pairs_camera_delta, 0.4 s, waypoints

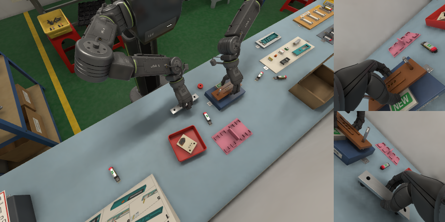R 86 -37 741, 1 46 89, 59 72 -38, 27, tips 13 19 105, 20 60 105, 5 59 105, -8 34 56, -18 33 50. L 296 -110 750, -3 48 88, -57 -73 38, 47, tips 12 -9 104, 20 -68 106, 6 -68 105, -9 -36 47, -18 -36 43. Base. Camera 675, -1 -46 -89

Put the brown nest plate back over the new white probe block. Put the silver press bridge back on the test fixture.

R: position x=+0 y=+0 z=+0 grip=-16 thumb thumb_x=+0 thumb_y=+6 thumb_z=-1 index index_x=+0 index_y=-3 index_z=+0 middle middle_x=+0 middle_y=-4 middle_z=-1 ring ring_x=+0 ring_y=+0 ring_z=+0 little little_x=+0 little_y=-1 little_z=-1 | L: position x=-1 y=-11 z=-20 grip=+11 thumb thumb_x=+0 thumb_y=+7 thumb_z=+0 index index_x=+0 index_y=-7 index_z=+0 middle middle_x=+0 middle_y=-7 middle_z=+0 ring ring_x=+0 ring_y=+1 ring_z=+1 little little_x=+0 little_y=+1 little_z=+1 | base forward=+0 left=+0 turn_left=+0.0
